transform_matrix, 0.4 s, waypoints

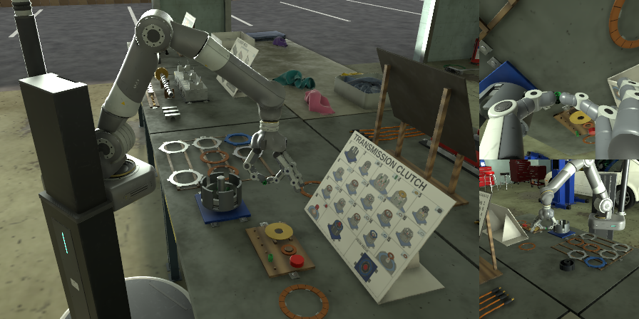R 349 -409 927, -18 -10 -98, 34 -94 4, 5, tips 0 -17 158, 30 110 168, 0 11 160, -30 111 168. Base. Camera -611 -1086 1601, 69 57 -45, 64 -77 0
matrix: 0.922 0.343 -0.182 0.349 0.328 -0.939 -0.104 -0.409 -0.207 0.036 -0.978 0.927; gripper: 0.005; thumb: 0.000 -0.017 0.158; index: 0.030 0.110 0.168; middle: 0.000 0.011 0.160; ring: -0.030 0.111 0.168
base: 0.000 0.000 0.000

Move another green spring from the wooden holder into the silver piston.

matrix: 0.808 0.572 0.139 0.359 0.574 -0.818 0.027 -0.397 0.129 0.058 -0.990 0.936; gripper: 0.000; thumb: 0.000 -0.015 0.157; index: 0.030 0.109 0.169; middle: 0.000 0.008 0.159; ring: -0.030 0.110 0.168
